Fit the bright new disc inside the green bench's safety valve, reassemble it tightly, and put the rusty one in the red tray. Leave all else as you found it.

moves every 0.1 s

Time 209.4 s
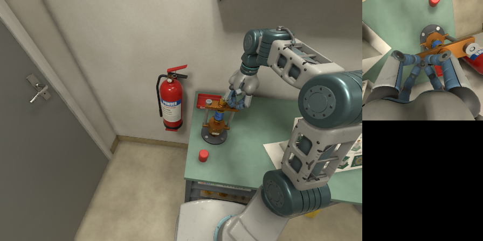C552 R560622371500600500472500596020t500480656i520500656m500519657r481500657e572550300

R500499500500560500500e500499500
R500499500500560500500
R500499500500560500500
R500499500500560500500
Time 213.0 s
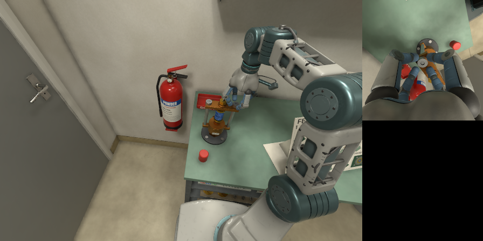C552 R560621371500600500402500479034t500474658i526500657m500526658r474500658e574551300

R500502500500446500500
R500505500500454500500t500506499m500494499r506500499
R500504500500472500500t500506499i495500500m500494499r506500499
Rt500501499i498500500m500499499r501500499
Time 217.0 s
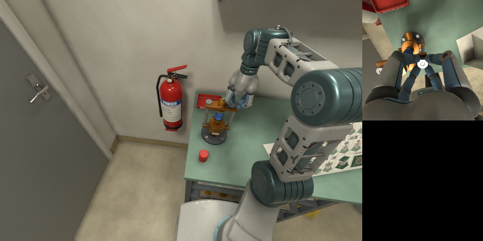C552 R560622371500600500541500409024t500478657i522500657m500522657r479500657e568548300

Rt500493500i507500500m500507500r493500500
Rt500493500
Rt500496501i503500501
R500498501t500491500i509500500m500509500r490500500
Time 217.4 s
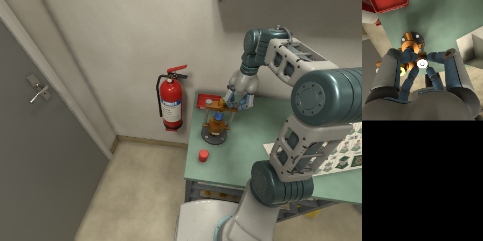C552 R560622371500600500541500409038t500471657i528500657m500528657r472500657e567548300

R500492500500498500500t500486500i514500500m500514500r485500500
R500487496500492500500i513500500
R500485487500482500500t500494500m500508500
R499488475500470500500
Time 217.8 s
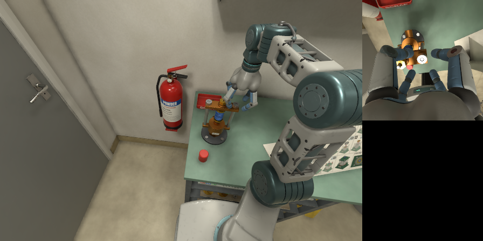C552 R560618368500600500552500415064t500458657i541500657m500541657r458500657e568547297

R497496464500457500500
R493505461500449500500
R488514465499446500500e514499473
R483521473499445500500
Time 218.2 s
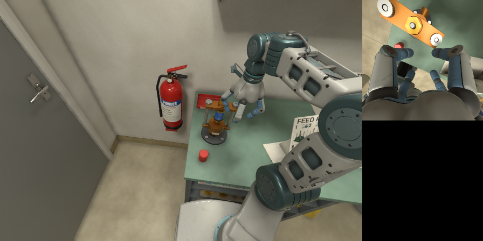C552 R557619353501600501595500470066t500458657i543500657m500543657r457500657e573546283

R481525480499445501500
R479528486499445501500
R478529490499445500500
R478529492500445500500
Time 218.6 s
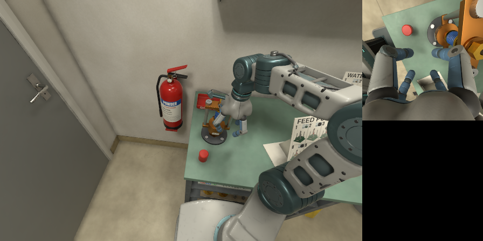C552 R548631346500600500587500550066t500458657i543500657m500543657r457500657e574546282

R477529493500445501500
R478530493500446501500
R478532492500446500500
R478533490500445500500
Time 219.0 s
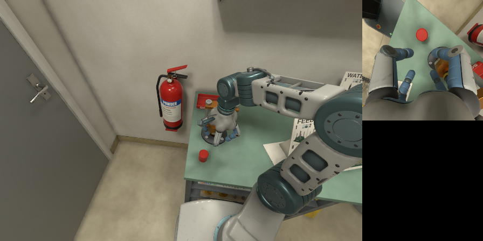C552 R538645343500600500523500597066t500458657i543500657m500543657r457500657e570547288

R477534488500445500500
R479534488500449501500
R482531489500458501500
R488524491500470500500
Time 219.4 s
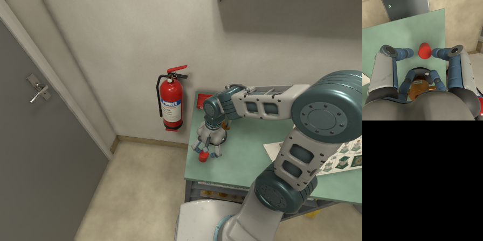C552 R530658339500600500457500590066t500458657i543500657m500543657r457500657e564548295

R494512496500485500500
hold
hold
hold
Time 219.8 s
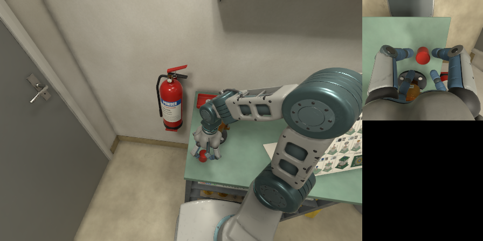C552 R528662337500600500440500580066t500458657i543500657m500543657r457500657e561548296

R500500500
hold
hold
R500512500
R500523500t500505500i495500500m500495500r504500500
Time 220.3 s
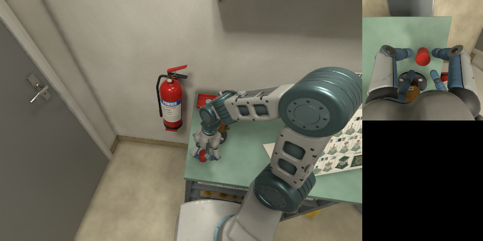C552 R528666337500600500440500580066t500458657i542500657m500542657r457500657e560549298

R500526500e489509515
R500523500t500505500i495500500m500495500r504500500
R501518500t500505500i495500500m500495500r504500500
R500513500t500505500i495500500m500495500r504500500
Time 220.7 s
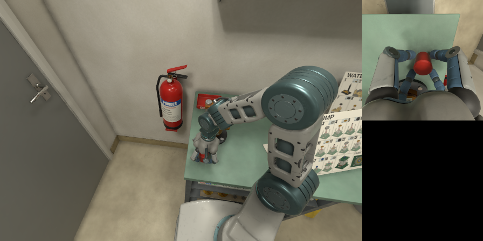C552 R528675337500600500440501580052t500465657i536500657m500536657r463500657e556552304

R499507500t500505500i495500500m500495500r504500500
Rt500505500i495500500m500495500r504500500
R500500500t500505500i495500500m500495500r504500500
Rt500505500i495500500m500495500r504500500
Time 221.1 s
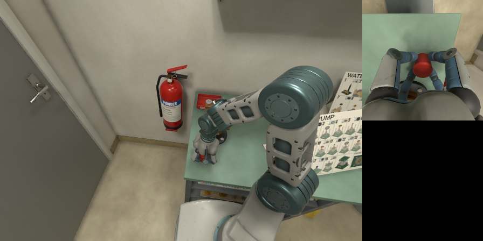C552 R528676337500600500440500580041t500471657i531500657m500531657r467500657e555553305

Rt500502500i495500500m500495500r504500500
Rt500499500i501500500m500500499r504500500
Ri501500500r504500501
Rt500506498i492500497m500491497r506500498
Rt500517493i475500489m500475489r521500490
Rt500522489i466500482m500466483r530500483
R500499500i468500483m500468483
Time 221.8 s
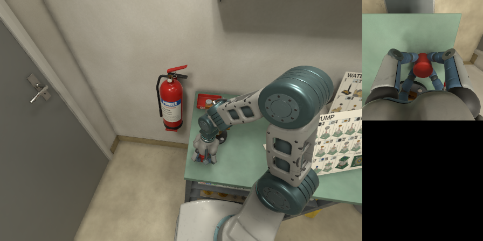C552 R528676337500600500440500580036t500473657i528500657m500528657r472500657e555553305

R500494500t500520490
R501489500
R503484502m500468483r528500485
R507479505
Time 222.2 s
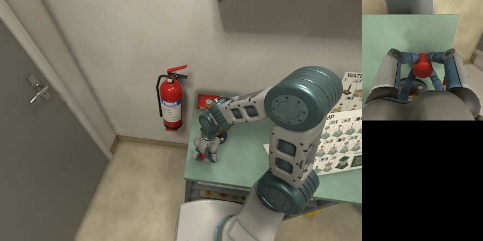C552 R528672337500600500440500580036t500473657i528500657m500528657r473500657e557551302

R512470510t500522489i465500480m500464480r532500482
R517462513t500525487i461500476m500461476r536500478
R520456515t500528484i458500472m500457472r539500474
R521454515t500527485r539500475
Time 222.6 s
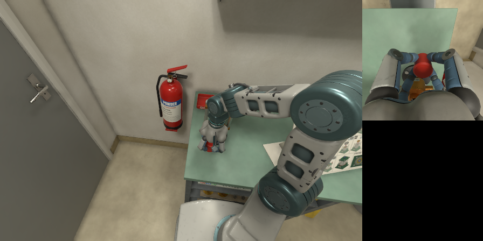C552 R535656342500600500440500580036t500474656i527500657m500528657r473500657e566548294

R520452516
R520452517
R519452517
R518452518
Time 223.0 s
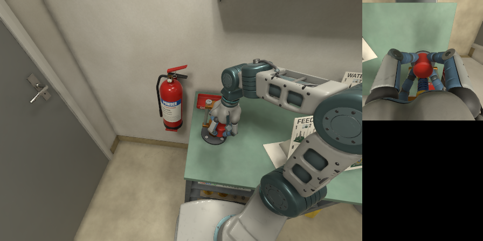C552 R543636349500600500440500580035t500474656i527500657m500528657r473500656e572547287

R516452519
R513453521
R506454525
R499456529
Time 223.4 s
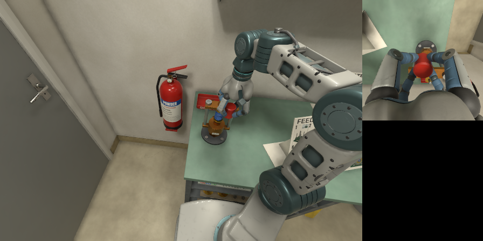C552 R549615358500600500440500580035t500474656i527500657m500528657r473500656e571547290

R494462531
R492471530
R492487525
R494503518
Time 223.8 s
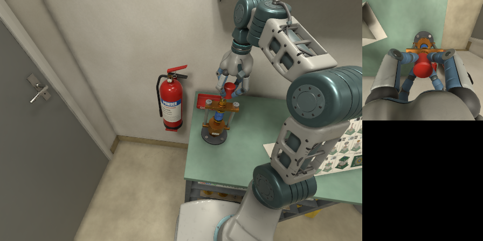C552 R547603370500600499440500580035t500474656i527500657m500528657r473500656e566549302

R497519510
R499529504e505504503
R500530501
R500526500
